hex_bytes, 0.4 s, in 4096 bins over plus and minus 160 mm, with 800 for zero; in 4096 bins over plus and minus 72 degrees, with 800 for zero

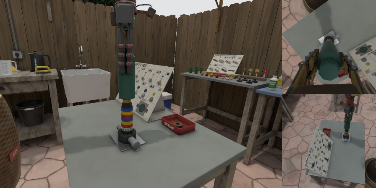R -49 48 522, 0 100 0, -3 0 100, 57. Base. Camera 338, 1 27 96, 100 -2 0

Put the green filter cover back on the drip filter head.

8117FC995800800800A2F800800800
